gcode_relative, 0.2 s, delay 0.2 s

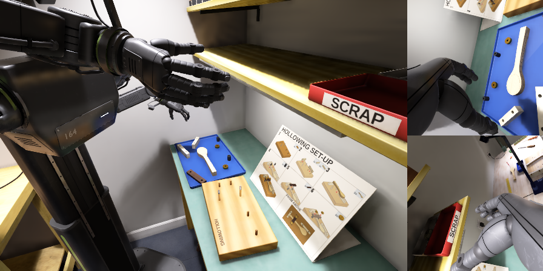R 514 -81 646, 74 65 -16, 59 -75 -30, 81, tips 13 -10 103, 18 89 104, 3 90 105, -11 90 102, -24 88 86. L 112 516 245, -2 34 -94, -100 -5 0, 72, tips 13 4 104, 20 -79 105, 5 -82 105, -8 -34 56, -18 -33 50. Base. Camera 619 -371 703, -34 80 -49, 93 35 -8

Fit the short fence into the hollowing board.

T2 G91 G1 X4.9 Y23.0 Z-35.2 A-0.4 B-0.4 C0.2 S51.9
T2 M100 (thumb) 0.0 1.4 0.1
T2 M100 (middle) 0.0 -1.4 0.0
